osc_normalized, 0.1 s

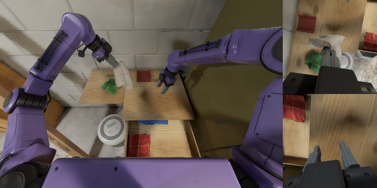R 508 -128 1052, -8 23 -97, 95 31 0, 50. L 561 145 1205, 17 -42 -89, -98 -1 -18, 3. Base. Head 0 54. Camera 123 0 1530, 58 0 -81, 0 -100 0

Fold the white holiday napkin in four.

[0.000, 0.000, 0.000, 0.000, 0.000, 0.000, -0.07, 0.000, 0.000, 0.000, 0.000, 0.000, 0.000, 0.89, 0.000, 0.000, 0.000, 0.000, 0.000]
